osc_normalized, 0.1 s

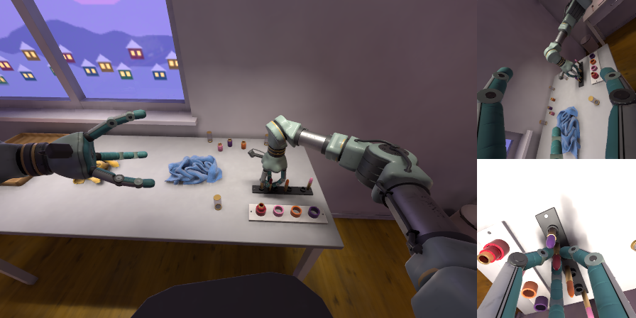R 590 -202 54, -1 1 -100, 46 -89 -1, 12, tips 0 -14 147, 13 7 146, -12 7 147. L 462 162 341, 34 -91 -23, -90 -25 -35, 142, tips 0 82 147, 71 -41 147, -71 -41 147. Base. Camera 111 -10 587, 77 -10 -64, -13 -99 0

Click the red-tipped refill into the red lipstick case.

[-0.032, 0.019, 0.082, 0.000, 0.000, 0.000, 0.93, 0.000, 0.066, -0.049, -0.075, -0.044, -0.077, 0.076, -0.043, -0.080, 0.000, 0.000, 0.000, 0.000, 0.000, 0.000, -1.00, 0.000, 0.000, 0.000, 0.000, 0.000, 0.000, 0.000, 0.000, 0.000, 0.000, 0.000, 0.000]
